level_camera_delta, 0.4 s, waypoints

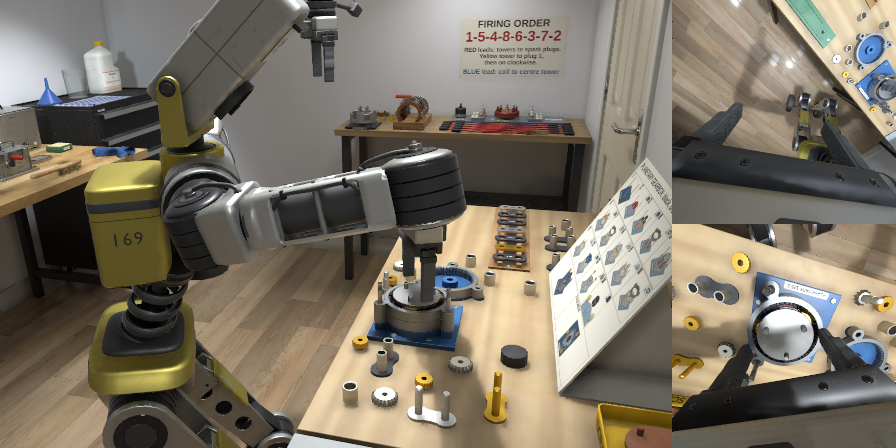R 130 454 925, 0 100 0, -18 0 98, 93. L -33 137 1343, 0 100 0, 24 0 -97, 110. Base. Camera 1366, -1 35 94, 100 3 0

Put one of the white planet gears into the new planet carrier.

R523467443500548500500 L500500500 B500500500
